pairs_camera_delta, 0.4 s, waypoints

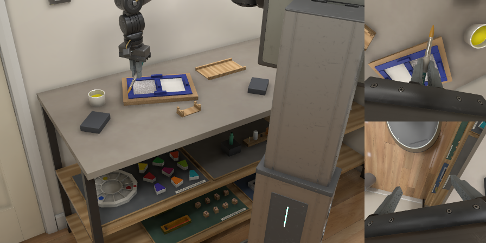R 497 -121 1492, 0 84 55, -88 -26 40, 110. L -174 -182 1617, 2 80 59, -91 -23 35, 12. Base. Camera 1661, 0 -84 -55

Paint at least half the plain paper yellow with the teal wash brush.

R: position x=+0 y=+0 z=+0 | L: position x=-68 y=-18 z=+3 rotation rx=+11.6 ry=-7.0 rz=-9.3 grip=-12
